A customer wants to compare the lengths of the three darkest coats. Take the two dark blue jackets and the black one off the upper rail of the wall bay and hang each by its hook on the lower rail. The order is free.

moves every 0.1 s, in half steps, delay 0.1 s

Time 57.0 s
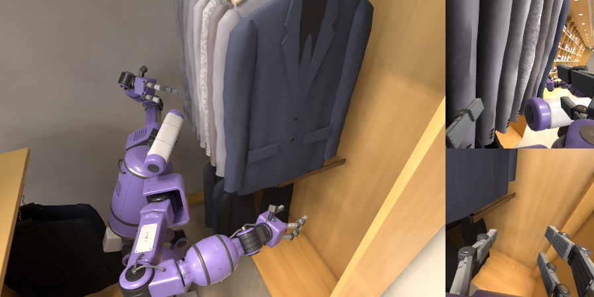C541 R556710399569541560565502424083e435687331 L437648523588507453459458419128e392710603

R498378518497504499500e541526496
R498378518499504498500e559528499
R498378518499504498500e579526505
R498378518497504497500e590518512
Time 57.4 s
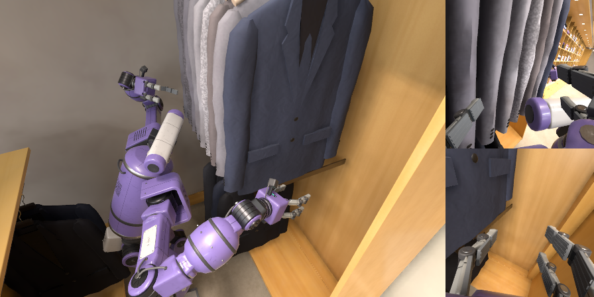C541 R555683402571542557563500422083e443691330 L437648523588507453459458419128e392710603

R496376518499504496500e591498522
R490380519500506496500
R483384517502506493500
R473388514502506489500
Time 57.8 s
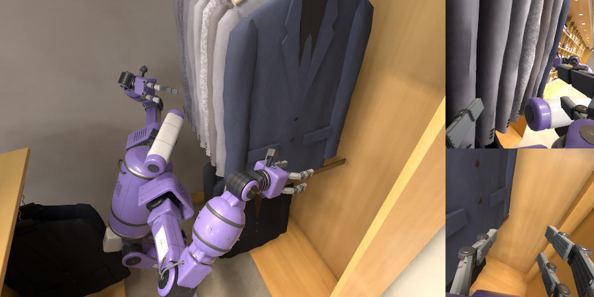C541 R554656405574541554559498420083e462691335 L437648523588507453459458419128e392710603

R466392511505506485500
R457396510508506482500e544486527
R450398508511506479500e539488524
R440400505514508474500e523488517
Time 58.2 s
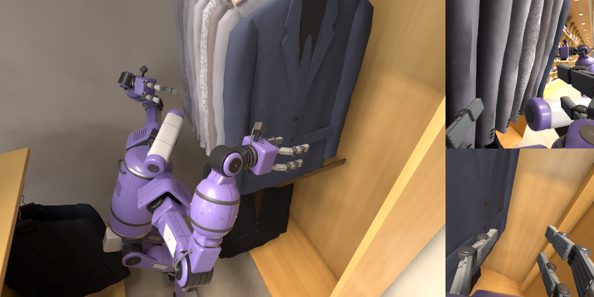C541 R546632408580531551555496417083e474686342 L437648523588507453459458419128e392710603

R430404502515510471500e513488512
R421410499518510468500
R414410498519510465500
R411414496521510465500
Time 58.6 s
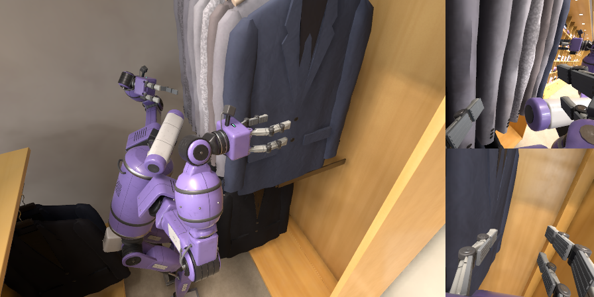C541 R531610408588507548548495412083e477683345 L437648523588507453459458419128e392710603

R409414497521508465500
R411416501519508465500
R413422506520510467500
R424436526517508470500e504464522
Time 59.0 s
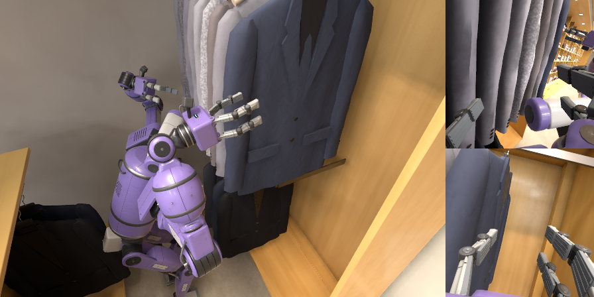C541 R511591407589477540540497409083e479679348 L437648523588507453459458419128e392710603

R434450546513504476500e501460525
R445466565508502482500e504456533
R455480580505502485500e508454540
R462488582504500488500
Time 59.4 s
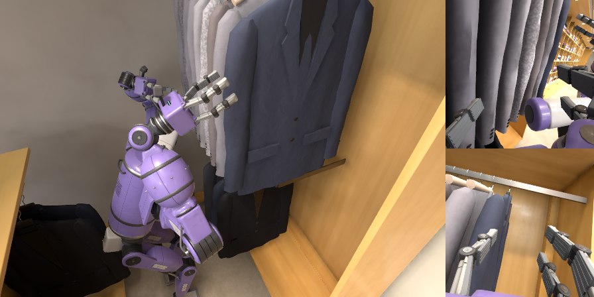C541 R496580416584457533536500407083e480670354 L437648523588507453459458419128e392710603

R469492573504500492500
R479494553502500495500
R486498533500500496500
R495500515
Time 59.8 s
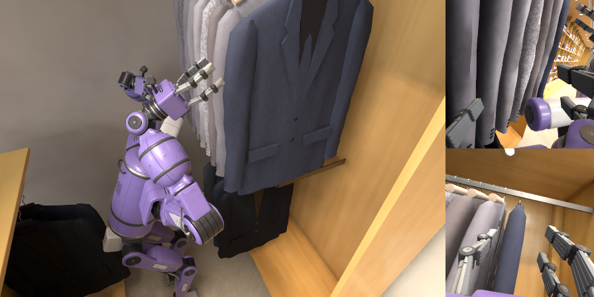C541 R488578431582451531536500407083e480661362 L437648523588507453459458419128e392710603

hold
R500500500
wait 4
R502502499
hold
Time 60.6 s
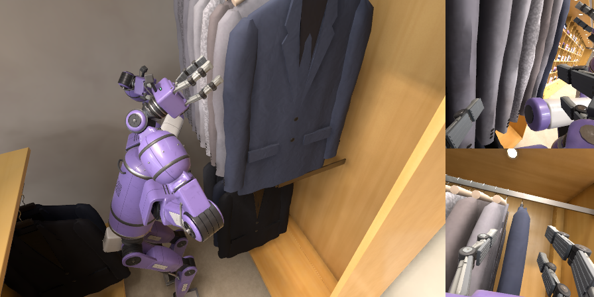C541 R487578433581450531536500407083e480660363 L437648523588507453459458419128e392710603

R500502500
hold
hold
R510498503
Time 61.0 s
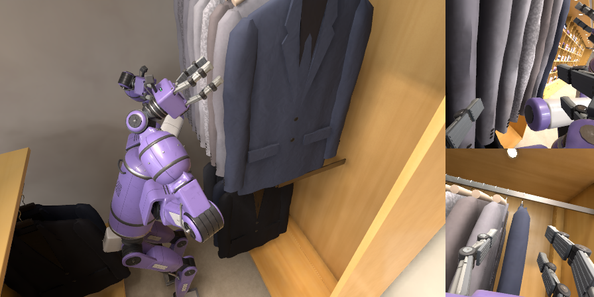C541 R488578433581450531536500407083e480660363 L437648523588507453459458419128e392710603

R524498506
R541498513
R556496518
R571494525e519510506
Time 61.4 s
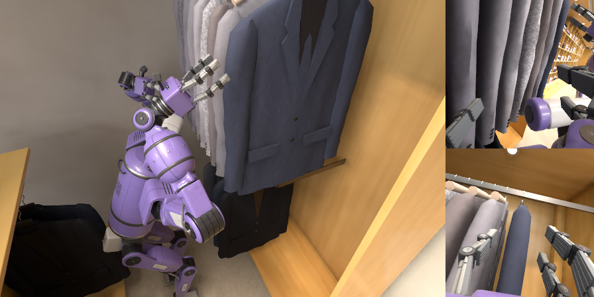C541 R496577436581450531536500407083e482662363 L437648523588507453459458419128e392710603

R577494529e521508510
R574494528e518506508
R567494525
R552496519
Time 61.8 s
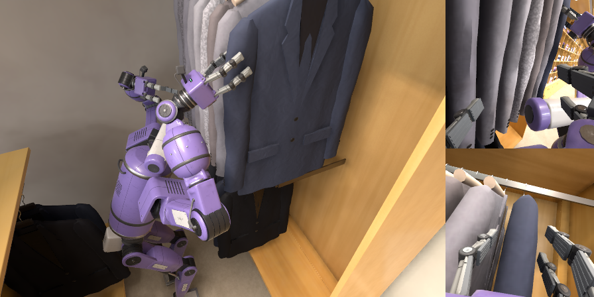C541 R510576441581450531536500407083e485663364 L437648523588507453459458419128e392710603

R535498513
R522500509
R519500506500500500460
R517500506500500500460
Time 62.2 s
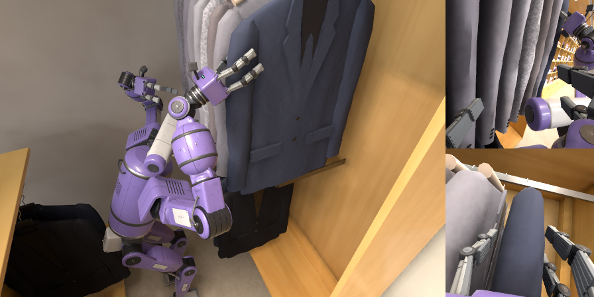C541 R518575444581450531536500407083e487663365 L437648523588507453459458419128e392710603

R515500507500500500460
hold
R503500501502500499460
R500500500502500499460
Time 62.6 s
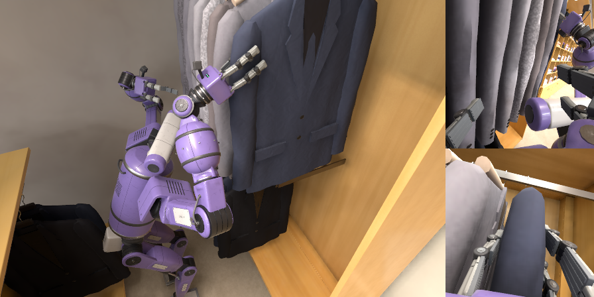C541 R520575445581450531536500407054e487663366 L437648523588507453459458419128e392710603

R500500500500500500490
R499500498500500500490
R499500498500500500490
R500500500500500500490
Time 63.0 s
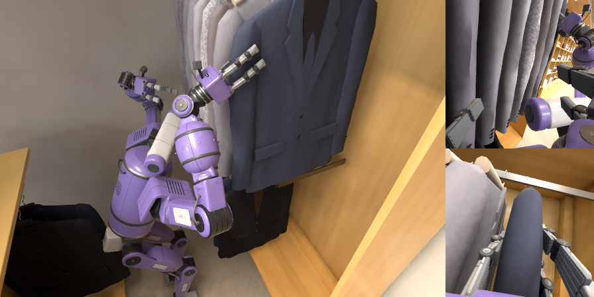C541 R520575445581450531535500406047e487663366 L437648523588507453459458419128e392710603

hold
hold
hold
hold
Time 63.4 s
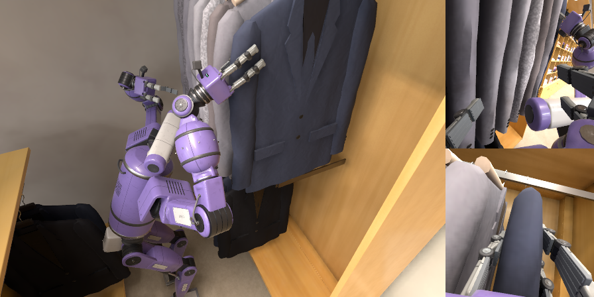C541 R520575445581450531535500406047e487663366 L437648523588507453459458419128e392710603

hold
R500488500501500497500
R499474498502500493500
R497458499505498490500
R500452500505500485500
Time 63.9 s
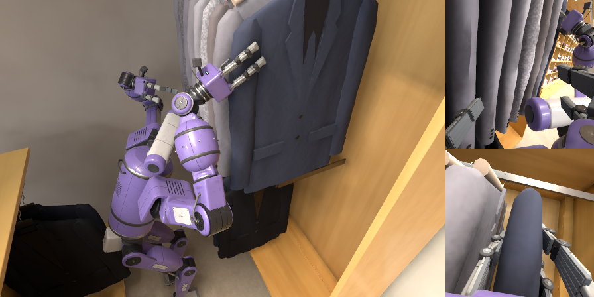C541 R520573445582451531535500406046e487662367 L437648523588507453459458419128e392710603

R511454500507500485500e510500511
R526466497507500485500e514510503
R538484494507500485500e512518493
R538498488
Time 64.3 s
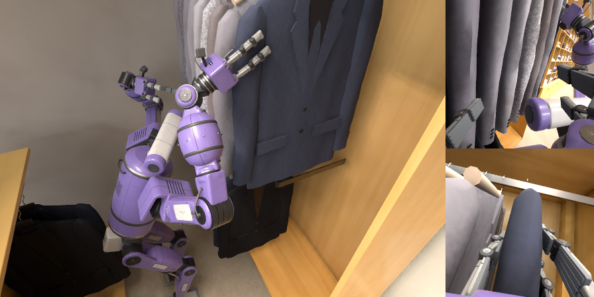C541 R524566445580449532537500407046e488660371 L437648523588507453459458419128e392710603

R530516483
R519534476
R514556463
R512570453
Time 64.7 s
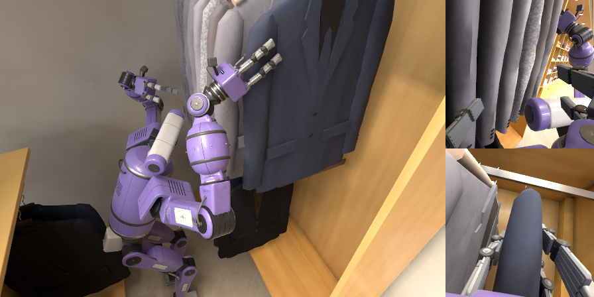C541 R531573441580449531536499407046e488665366 L437648523588507453459458419128e392710603

R518578444
R521580441
R520582439
R517576436
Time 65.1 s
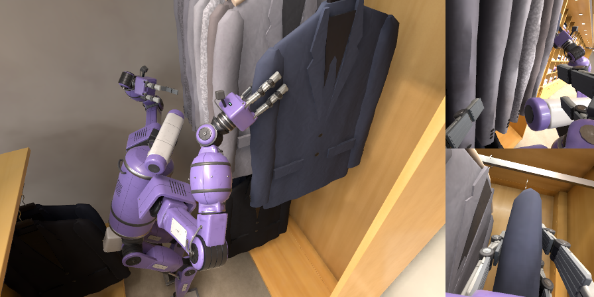C541 R536592429578446531537500407046e482680350 L437648523588507453459458419128e392710603

R518568432e440570441
R523562428
R526566426
R526570426
